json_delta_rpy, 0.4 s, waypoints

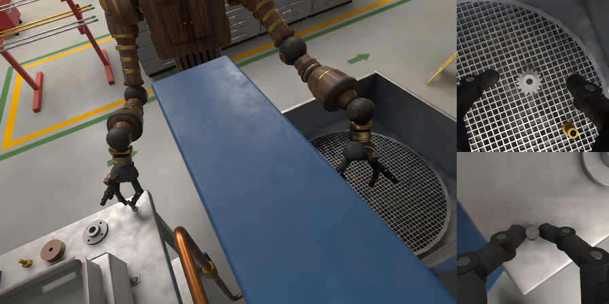R 667 -351 163, 52 -20 -83, -29 -96 5, 10, tips 0 -15 144, 23 87 141, 0 13 146, -23 87 141. L 808 419 176, 56 -11 -82, -18 -98 1, 66, tips 0 43 145, 23 -103 129, 0 -41 147, -23 -103 129. Camera 1164 28 919, -63 1 -78, 18 97 -14

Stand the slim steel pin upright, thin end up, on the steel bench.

{"right": {"position": {"x": 0.2, "y": -0.2, "z": -1.1}, "rotation": {"roll": 0.0, "pitch": 0.1, "yaw": 0.0}, "grip": 0.16, "thumb": {"thumb_x": 0.0, "thumb_y": -4.4, "thumb_z": 0.0}, "index": {"index_x": 0.0, "index_y": 2.4, "index_z": -1.5}, "middle": {"middle_x": 0.0, "middle_y": 5.5, "middle_z": -0.1}, "ring": {"ring_x": 0.0, "ring_y": 2.4, "ring_z": -1.5}}, "left": {"position": {"x": 0.3, "y": 0.0, "z": -0.2}, "grip": 0.53, "thumb": {"thumb_x": 0.0, "thumb_y": 0.9, "thumb_z": -0.3}, "index": {"index_x": 0.0, "index_y": -0.1, "index_z": -0.1}, "middle": {"middle_x": 0.0, "middle_y": -0.3, "middle_z": 0.0}, "ring": {"ring_x": 0.0, "ring_y": -0.1, "ring_z": -0.1}}}
